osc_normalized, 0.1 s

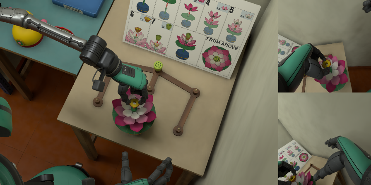R 439 63 298, 41 79 -46, 91 -36 18, 96, tips 15 -12 123, 21 106 124, 4 106 125, -13 107 122, -28 104 102. L 438 254 223, -4 -33 -94, -98 17 -1, 10, tips 15 -30 124, 15 -65 125, 7 -45 63, -10 -43 56, -22 -42 51. Base. Camera 378 -141 1343, 7 35 -93, 99 -17 1

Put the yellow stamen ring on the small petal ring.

[0.000, 0.000, 0.000, 0.000, 0.000, 0.000, -1.00, 0.000, 0.000, 0.000, 0.000, 0.000, 0.000, 0.000, 0.000, 0.000, 0.000, 0.000, 0.000, 0.000, 0.000, 0.000, 0.000, -0.002, -0.010, -0.011, -0.014, 0.000, 1.00, 0.000, 0.000, 0.000, 0.000, 0.000, 0.000, 0.000, 0.000, 0.000, 0.000, 0.000, 0.000, 0.000, 0.000, 0.000, 0.000, 0.000, 0.000]
